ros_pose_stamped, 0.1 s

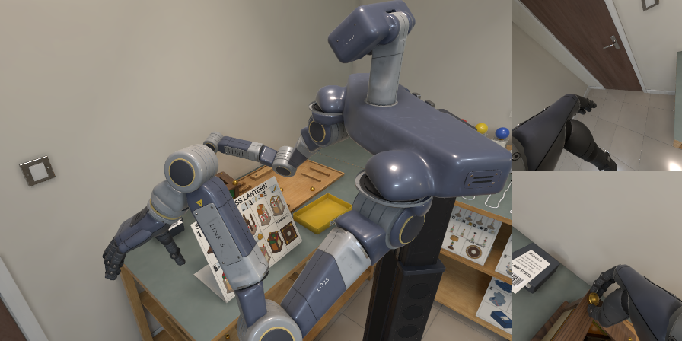R 548 -588 209, 0 0 -100, 71 -71 0, 18, tips 15 30 124, 24 64 125, 6 64 125, -10 41 58, -21 41 53. L 535 210 504, 0 0 -100, -100 0 0, 96, tips 15 12 123, 21 -106 124, 4 -106 125, -13 -107 122, -28 -104 102. Base. Camera 338 688 963, -3 -87 -49, -100 6 -4
right_pose: {position: {x: 0.5480, y: -0.5884, z: 0.2086}, orientation: {x: -0.924, y: -0.383, z: -0.001, w: 0.002}}
right_gripper: {position: 0.0183}
right_thumb: {thumb_x: 0.0147, thumb_y: 0.0304, thumb_z: 0.1237}
right_index: {index_x: 0.0237, index_y: 0.0635, index_z: 0.1251}
right_middle: {middle_x: 0.0063, middle_y: 0.0637, middle_z: 0.1249}
right_ring: {ring_x: -0.0095, ring_y: 0.0408, ring_z: 0.0580}
right_little: {little_x: -0.0212, little_y: 0.0405, little_z: 0.0527}
left_pose: {position: {x: 0.5352, y: 0.2096, z: 0.5044}, orientation: {x: 0.707, y: -0.707, z: -0.001, w: 0.000}}
left_gripper: {position: 0.0960}
left_thumb: {thumb_x: 0.0150, thumb_y: 0.0120, thumb_z: 0.1231}
left_index: {index_x: 0.0211, index_y: -0.1057, index_z: 0.1242}
left_middle: {middle_x: 0.0040, middle_y: -0.1062, middle_z: 0.1253}
left_ring: {ring_x: -0.0125, ring_y: -0.1069, ring_z: 0.1216}
left_little: {little_x: -0.0281, little_y: -0.1044, little_z: 0.1022}
base: {forward: 0.0000, left: 0.0000, turn_left: 0.000}

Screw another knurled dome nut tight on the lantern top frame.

right_pose: {position: {x: 0.5487, y: -0.5886, z: 0.2085}, orientation: {x: -0.973, y: -0.230, z: -0.001, w: 0.002}}
right_gripper: {position: 0.0033}
right_thumb: {thumb_x: 0.0164, thumb_y: 0.0401, thumb_z: 0.1209}
right_index: {index_x: 0.0230, index_y: 0.0596, index_z: 0.1239}
right_middle: {middle_x: 0.0062, middle_y: 0.0599, middle_z: 0.1236}
right_ring: {ring_x: -0.0100, ring_y: 0.0416, ring_z: 0.0567}
right_little: {little_x: -0.0212, little_y: 0.0413, little_z: 0.0517}
left_pose: {position: {x: 0.5353, y: 0.2093, z: 0.5044}, orientation: {x: 0.707, y: -0.707, z: -0.001, w: 0.000}}
base: {forward: 0.0000, left: -0.0001, turn_left: 0.000}
